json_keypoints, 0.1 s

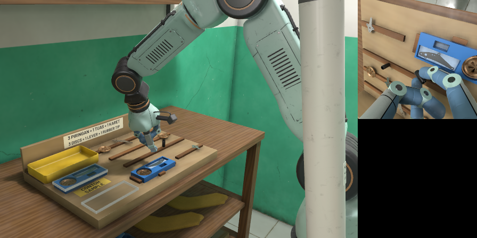R 455 -18 91, 4 -42 -91, 27 88 -39, 18, tips 0 27 100, 10 6 148, -11 5 148. Base. Camera -170 662 515, 58 -74 -35, -78 -63 3
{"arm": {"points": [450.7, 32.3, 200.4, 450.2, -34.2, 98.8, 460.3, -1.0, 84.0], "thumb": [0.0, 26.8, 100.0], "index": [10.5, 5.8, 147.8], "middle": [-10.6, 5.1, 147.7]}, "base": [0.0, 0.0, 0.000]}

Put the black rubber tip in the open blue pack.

{"arm": {"points": [437.8, 53.5, 191.2, 436.8, -22.2, 97.4, 441.0, -3.8, 85.2], "thumb": [0.0, 26.9, 99.9], "index": [0.9, 5.3, 143.8], "middle": [-0.9, 4.6, 143.6]}, "base": [-0.2, 0.0, 0.000]}
